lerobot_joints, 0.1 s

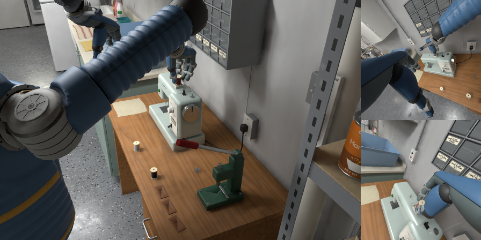R joints 114 24 43 79 -109 -32 83, 920 -200 336, 15 12 -98, 98 -10 14, 20, tips 26 51 198, 37 95 200, 7 97 200, -22 91 193. L joints 145 7 55 110 98 54 -86, 599 -50 511, 0 0 -100, -100 0 0, 154, tips 26 17 196, 37 -167 198, 7 -168 200, -22 -169 194. Torso joints 429. Camera -378 -771 991, 77 33 -54, 39 -92 0
{"right_j1.pos": 114.4, "right_j2.pos": 23.6, "right_j3.pos": 42.6, "right_j4.pos": 79.3, "right_j5.pos": -108.5, "right_j6.pos": -31.6, "right_j7.pos": 83.4, "right_grip.pos": 13, "right_thumb_x.pos": 26.4, "right_thumb_y.pos": 50.8, "right_thumb_z.pos": 198.4, "right_index_x.pos": 37.3, "right_index_y.pos": 95.4, "right_index_z.pos": 199.6, "right_middle_x.pos": 7.0, "right_middle_y.pos": 97.4, "right_middle_z.pos": 199.9, "right_ring_x.pos": -21.6, "right_ring_y.pos": 90.7, "right_ring_z.pos": 193.4, "left_j1.pos": 145.4, "left_j2.pos": 7.0, "left_j3.pos": 54.7, "left_j4.pos": 109.6, "left_j5.pos": 98.2, "left_j6.pos": 53.7, "left_j7.pos": -85.7, "left_grip.pos": 100, "left_thumb_x.pos": 26.5, "left_thumb_y.pos": 17.3, "left_thumb_z.pos": 196.4, "left_index_x.pos": 37.1, "left_index_y.pos": -167.0, "left_index_z.pos": 198.5, "left_middle_x.pos": 7.1, "left_middle_y.pos": -167.7, "left_middle_z.pos": 199.6, "left_ring_x.pos": -22.0, "left_ring_y.pos": -168.5, "left_ring_z.pos": 193.7, "t1.pos": 428.6}

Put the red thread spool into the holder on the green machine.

{"right_j1.pos": 114.4, "right_j2.pos": 23.7, "right_j3.pos": 42.6, "right_j4.pos": 79.4, "right_j5.pos": -108.7, "right_j6.pos": -31.6, "right_j7.pos": 83.6, "right_grip.pos": 3, "right_thumb_x.pos": 26.5, "right_thumb_y.pos": 60.6, "right_thumb_z.pos": 196.1, "right_index_x.pos": 36.9, "right_index_y.pos": 90.6, "right_index_z.pos": 198.1, "right_middle_x.pos": 7.6, "right_middle_y.pos": 93.9, "right_middle_z.pos": 199.1, "right_ring_x.pos": -21.6, "right_ring_y.pos": 91.3, "right_ring_z.pos": 193.4, "left_j1.pos": 145.4, "left_j2.pos": 7.0, "left_j3.pos": 54.7, "left_j4.pos": 109.6, "left_j5.pos": 98.2, "left_j6.pos": 53.7, "left_j7.pos": -85.7, "left_grip.pos": 100, "left_thumb_x.pos": 26.4, "left_thumb_y.pos": 17.3, "left_thumb_z.pos": 196.4, "left_index_x.pos": 37.1, "left_index_y.pos": -167.0, "left_index_z.pos": 198.5, "left_middle_x.pos": 7.1, "left_middle_y.pos": -167.7, "left_middle_z.pos": 199.6, "left_ring_x.pos": -22.1, "left_ring_y.pos": -168.5, "left_ring_z.pos": 193.7, "t1.pos": 428.6}
